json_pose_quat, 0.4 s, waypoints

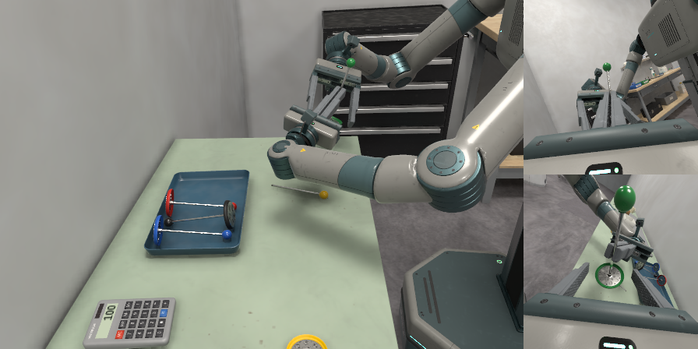R 556 134 165, 5 90 -43, 94 11 33, 101. L 536 128 221, -40 -88 25, -91 34 -25, 4. Camera 508 1147 609, 20 -83 -52, -98 -19 -7
{"right": {"position": [0.556, 0.134, 0.165], "rotation": [0.285, -0.495, -0.687, -0.449], "gripper": 0.101}, "left": {"position": [0.536, 0.128, 0.221], "rotation": [0.603, 0.260, -0.553, 0.513], "gripper": 0.004}}

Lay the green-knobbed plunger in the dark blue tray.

{"right": {"position": [0.555, 0.128, 0.167], "rotation": [0.285, -0.495, -0.689, -0.446], "gripper": 0.105}, "left": {"position": [0.542, 0.137, 0.223], "rotation": [0.603, 0.258, -0.555, 0.512], "gripper": 0.000}}
